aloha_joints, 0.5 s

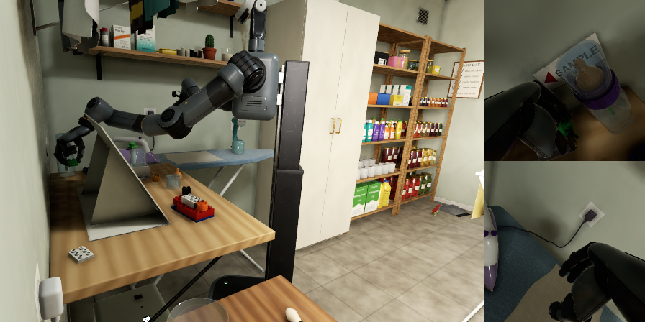R joints 4 62 -17 137 24 -102 87, 471 -331 183, 1 0 -100, 71 -71 0, 43, tips 17 17 123, 26 76 125, 6 76 125, -13 40 66. L joints 45 16 -31 61 0 -84 78, 720 214 78, 1 0 -100, -68 -74 0, 25, tips 16 -24 123, 25 -66 125, 6 -66 124, -13 -40 62. Torso joints 780. Base. Camera 35 1207 347, 4 -97 -23, -100 -5 5
[0.784, 0.286, -0.544, 1.060, 0.006, -1.461, 1.367, 0.26, 0.016, -0.024, 0.123, 0.025, -0.066, 0.125, 0.006, -0.066, 0.124, -0.013, -0.040, 0.062, 0.077, 1.085, -0.301, 2.384, 0.420, -1.786, 1.520, 0.45, 0.017, 0.017, 0.123, 0.026, 0.076, 0.125, 0.006, 0.076, 0.125, -0.013, 0.040, 0.066, 0.780, 0.000, 0.000, 0.000]

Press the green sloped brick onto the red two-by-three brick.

[0.537, 0.485, -0.448, 1.754, 0.244, -1.504, 0.790, 0.11, 0.020, -0.056, 0.112, 0.024, -0.048, 0.119, 0.006, -0.049, 0.117, -0.013, -0.041, 0.057, 0.078, 1.085, -0.302, 2.383, 0.419, -1.785, 1.520, 0.45, 0.017, 0.016, 0.123, 0.026, 0.076, 0.125, 0.006, 0.076, 0.125, -0.013, 0.040, 0.066, 0.781, 0.000, 0.000, 0.000]
